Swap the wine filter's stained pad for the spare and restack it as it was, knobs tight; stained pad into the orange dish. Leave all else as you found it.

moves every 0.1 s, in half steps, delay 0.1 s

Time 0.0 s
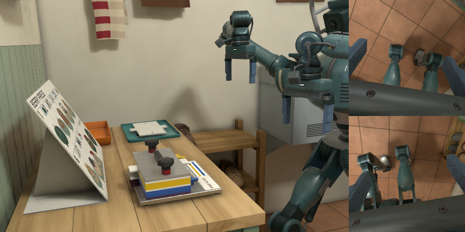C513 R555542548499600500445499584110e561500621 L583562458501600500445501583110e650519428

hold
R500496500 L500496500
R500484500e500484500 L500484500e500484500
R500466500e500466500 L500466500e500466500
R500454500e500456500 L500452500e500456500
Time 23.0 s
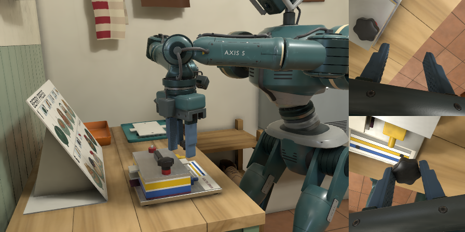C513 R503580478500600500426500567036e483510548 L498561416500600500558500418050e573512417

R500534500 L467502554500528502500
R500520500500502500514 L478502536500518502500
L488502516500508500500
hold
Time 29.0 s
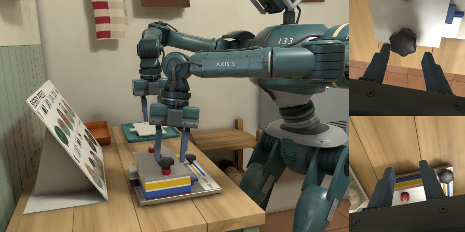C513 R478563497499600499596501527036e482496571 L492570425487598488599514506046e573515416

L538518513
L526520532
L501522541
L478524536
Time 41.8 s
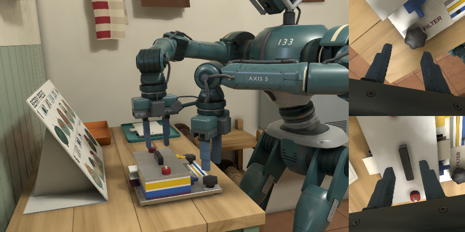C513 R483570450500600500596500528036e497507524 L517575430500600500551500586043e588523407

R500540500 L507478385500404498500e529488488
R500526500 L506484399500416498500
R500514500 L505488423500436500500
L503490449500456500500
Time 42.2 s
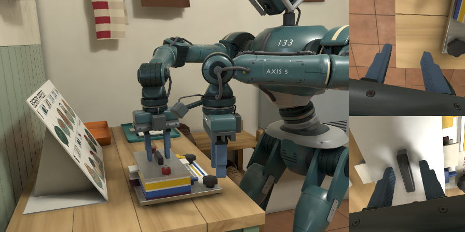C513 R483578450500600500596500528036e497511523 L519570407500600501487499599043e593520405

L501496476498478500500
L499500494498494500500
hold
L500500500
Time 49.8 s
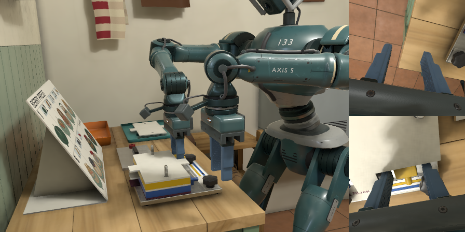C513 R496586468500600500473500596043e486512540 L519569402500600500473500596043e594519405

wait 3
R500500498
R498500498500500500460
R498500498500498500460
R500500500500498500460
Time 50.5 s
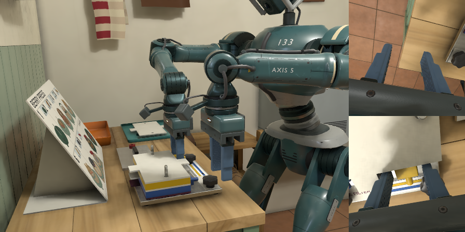C513 R496586467500600500473500596043e486512539 L519569402500600500473500596043e594519405

hold
hold
R500500500500502500464
hold
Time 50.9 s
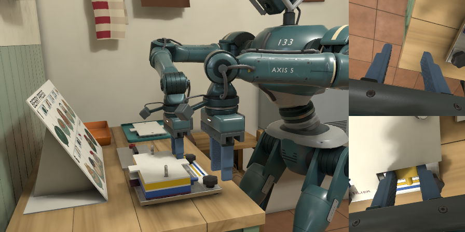C513 R496586467500600500472500596030e486512539 L519569402500600500473500596043e594519405

hold
R500498500
R500488500
R500474500
R498456500498500500500
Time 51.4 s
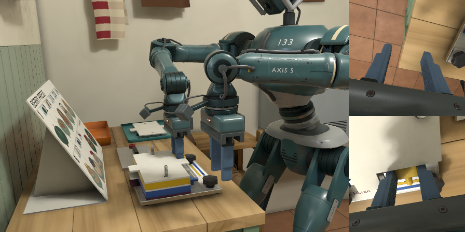C513 R496585467500600501473499596030e486512539 L519569402500600500473500596043e594519405

R498442500
R500442500
R500454500
R500474500
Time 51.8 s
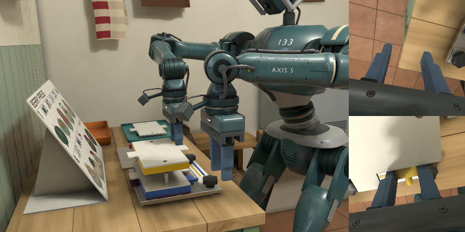C513 R496576467501600500473500596030e486507541 L519569402500600500473500596043e594519405

hold
hold
hold
R502498519
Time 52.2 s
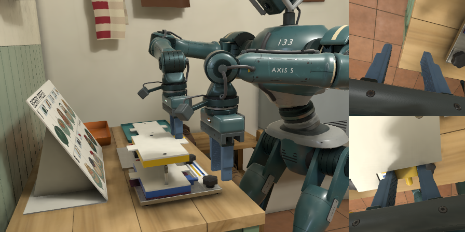C513 R496571468501600500473500596030e486505541 L519569402500600500473500596043e594519405

R504498544
R509498572498500502500
R513498589e480482580
R512498601
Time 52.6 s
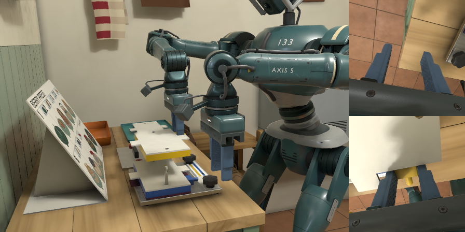C513 R497572479500600499473501596030e483504549 L519569402500600500473500596043e594519405

R513498605
R513498607
R515498608
R515498608502500502500
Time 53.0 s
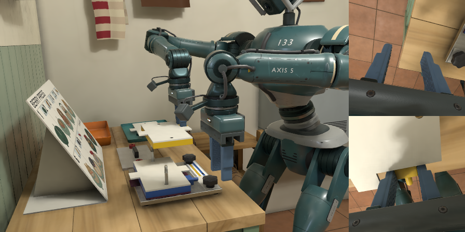C513 R500571501501600499473501596030e480502570 L519569402500600500473500596043e594519405

R513500605e514498602 L499500504
R513508605 L494504519
R511520597 L485508540
R507550567 L473514564
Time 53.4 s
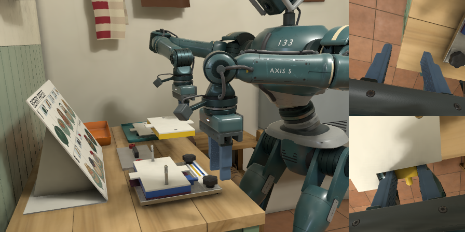C513 R503572524500600500473500596030e483503593 L518570405500600500473500596043e593519405

R503576531 L468518579
R500584510 L464520588e456506521
R500578502 L463520592e454502524
R500558500 L465518591
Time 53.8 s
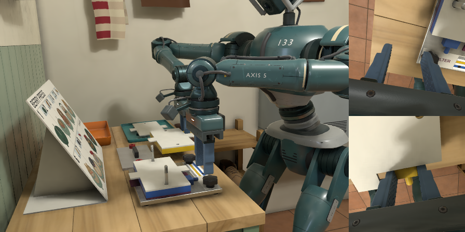C513 R504588531500600501473500596030e484511600 L511574422500600500473500596043e586521408

R500536498 L467518583
R498518498 L475514564
R498510500498502500514 L484510544
L493504521
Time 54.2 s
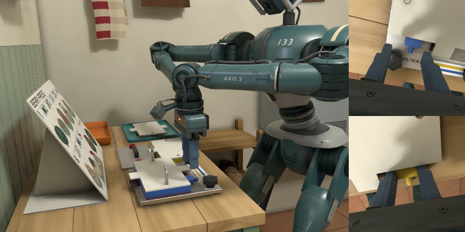C513 R504595530500600500472500596030e483515598 L505577438500600500473501596043e576523414

R500504500500500500500 L497502505
hold
hold
hold
R502478502 L504516499
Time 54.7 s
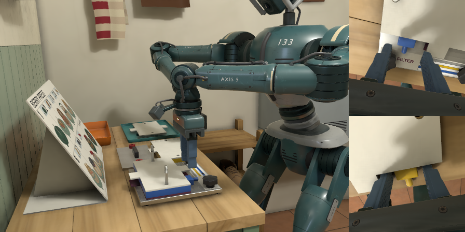C513 R504596530500600500473500596044e483515598 L504578440500600500473500596043e574523415

R502452498500500500504 L506534499
R499428485e502462498 L504548499502502500500
R491422465 L502552500
R479442440 L500542500500500500500
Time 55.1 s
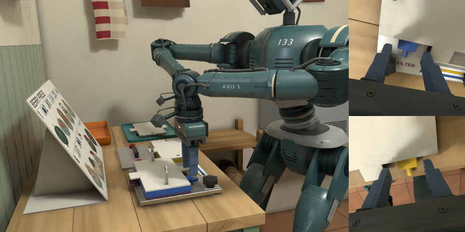C513 R504589530500600500473500596048e483511599 L505582440500600500474500596043e575527415

R468472421 L498528500
R469490427 L498514500
R479494448
R491498475
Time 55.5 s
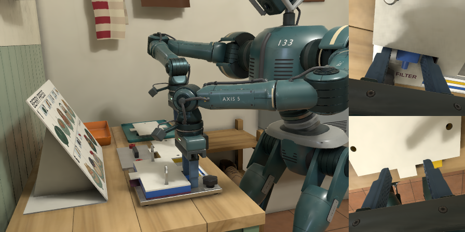C513 R498579515500600500473500596048e481506586 L505591440500600500474500597043e575530415

hold
R498500500 L500500500
hold
hold
L498500500
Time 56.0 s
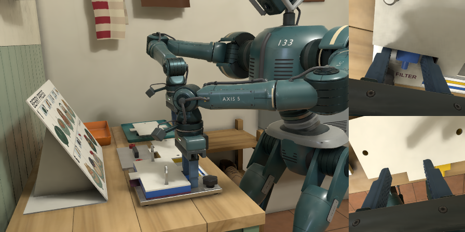C513 R497578512500600500473500596048e480506583 L505590440500600500474500597043e575530415

L496500499500500500460
L498500500500500500460
L500500500500500500460
L500500500500500500467
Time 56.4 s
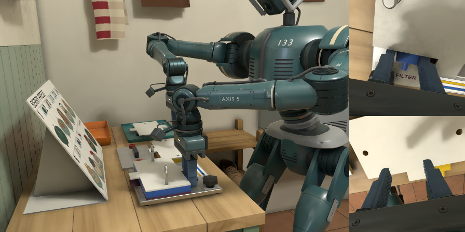C513 R497578512500600500473500596048e480506583 L504590440500600500474500597030e575530416

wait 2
L500498500
L500490500e500488498
L500478500
L500460500
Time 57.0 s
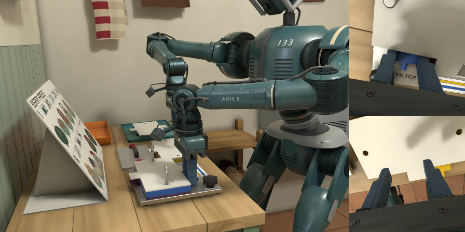C513 R497578512500600500473500596048e480506583 L504590440501600500474500597030e575529416

L500446500
L500438500
L500438500
L500446500
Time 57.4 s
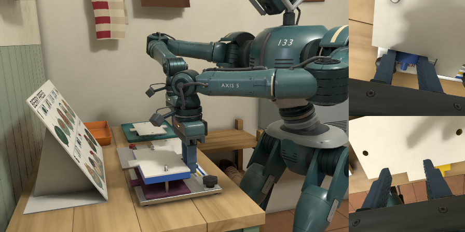C513 R497578512500600500473500596048e480506583 L504580440501600500474500597030e575525415

L500460500
L500478500
hold
L498498502
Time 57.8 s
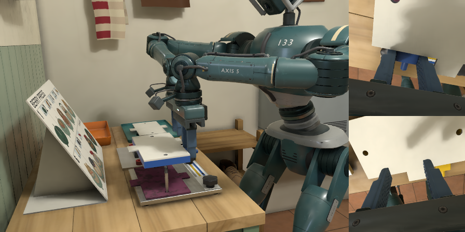C513 R497578512500600500473500596048e480506583 L504571440501600500474500597030e575521415

hold
R501500496 L500498498
R501500478 L505498479502500502500
R502500453 L511498453
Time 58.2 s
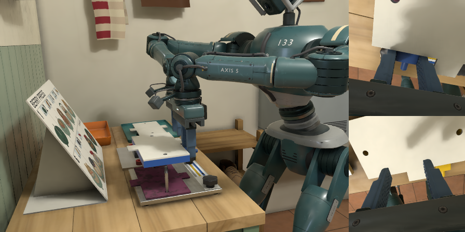C513 R497578512500600500473500596048e480506583 L504571440501600500474500597030e574521415

R505500423e497492421 L519500426e538494478
R505502403 L524500409e539490474
R506502393 L528498395
R505502388 L528496392500498502500
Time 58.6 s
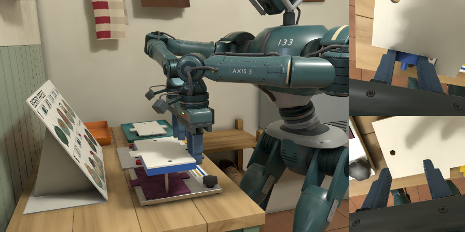C513 R497579497500600500473500596048e480505567 L508571425500600501474500597030e581520411

R505498388 L528496392
R507500389 L528498394
R506500391498500500500 L526500395
R504502398 L524498403e516490493
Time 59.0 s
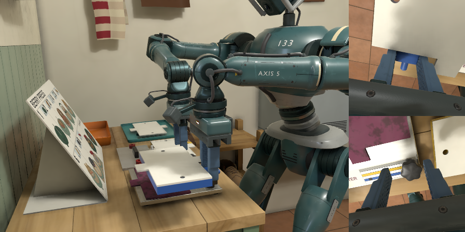C513 R498579473500600500473500596048e485508545 L514571402500600501473499596030e589520407

R501502420 L519498424
R502500447 L513496450
R500500473 L507498477
L502498492
